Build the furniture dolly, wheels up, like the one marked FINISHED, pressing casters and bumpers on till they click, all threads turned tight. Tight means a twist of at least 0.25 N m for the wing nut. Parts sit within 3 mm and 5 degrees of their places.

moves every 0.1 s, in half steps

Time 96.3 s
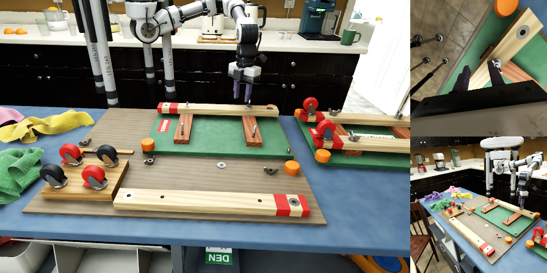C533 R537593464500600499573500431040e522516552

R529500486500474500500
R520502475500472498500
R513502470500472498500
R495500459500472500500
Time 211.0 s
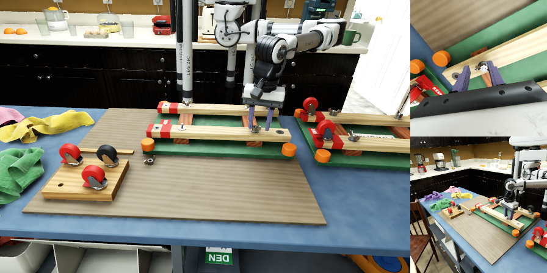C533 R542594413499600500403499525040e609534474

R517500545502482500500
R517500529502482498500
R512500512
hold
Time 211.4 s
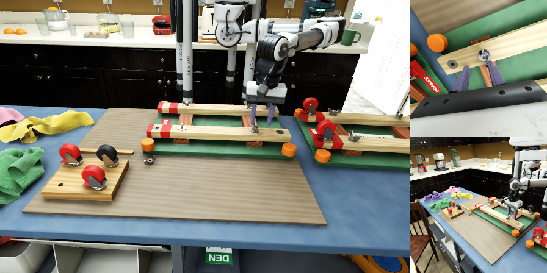C533 R545594418500600501401499515040e612533480

R502500500500500500500
hold
hold
R498500498500506500500
R495500495500514500500
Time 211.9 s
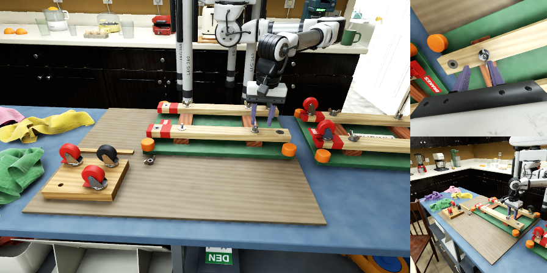C533 R545594418499600501401499515040e612533480

R486500490500526500500
R479500482500538502500
R479504482500538502500
R482508485500532500500
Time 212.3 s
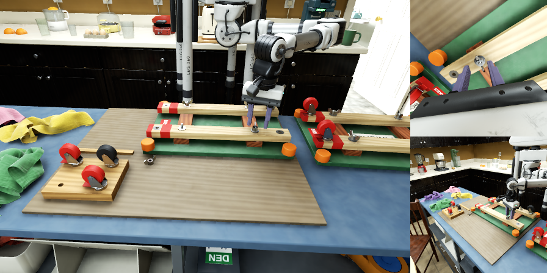C533 R542594415499600501408499539040e610534476

R489514492500520500500
R494516497500510500460
R500510498
hold
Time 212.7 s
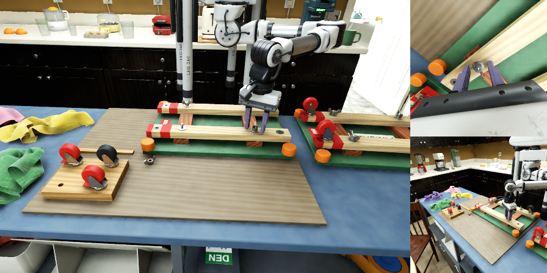C533 R540597414499600501412499548036e609535473

hold
hold
hold
R500500500500502500500
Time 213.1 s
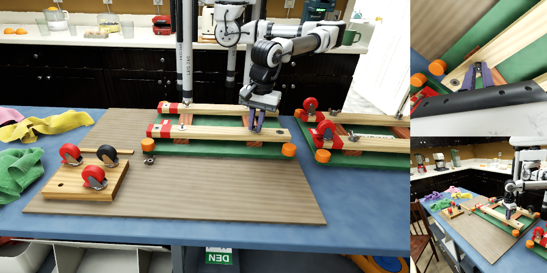C533 R540597414499600501412499548015e609535473

R500500500500512500500
R500500500500526500500
R502500500500548500500
R502500500498570500500e498506500
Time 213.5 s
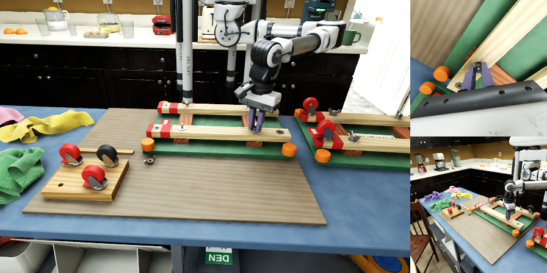C533 R540597414499600501427499569015e609535473

R502500500498584500500
R502500500498590500500
R502500500500592500500
R502500498500592500500
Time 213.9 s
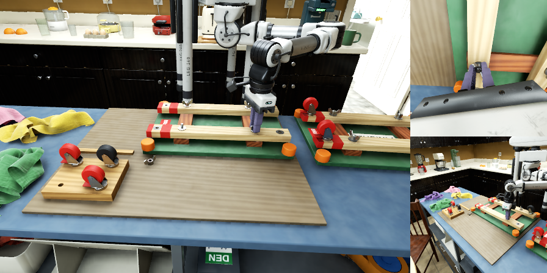C533 R540597414499600500485499599015e609536473

R502500498498592500500
R502500498498592502500e500510502
R502500498498592502500
R502500498498592500500
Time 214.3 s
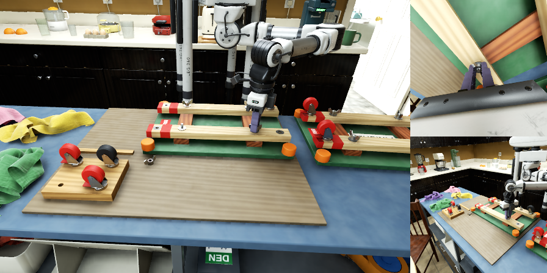C533 R540597414498600500542500591015e610538474

R503500496498588500500
R503500496498582498500
R501500496498562498500
R501500496498542500500
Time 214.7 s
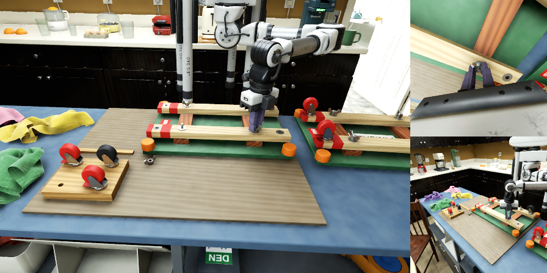C533 R540597414499600500585501553015e609538474

R500500498498522500500
R500500498498510500500
hold
hold
R500500498498504500520
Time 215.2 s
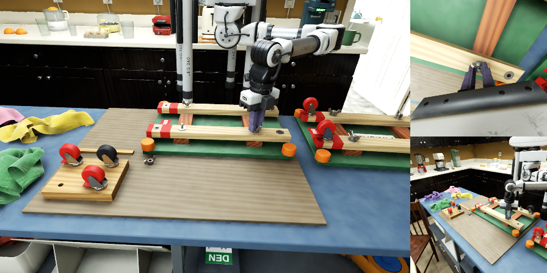C533 R540597414499600500587501548015e610538474

hold
hold
hold
hold
hold
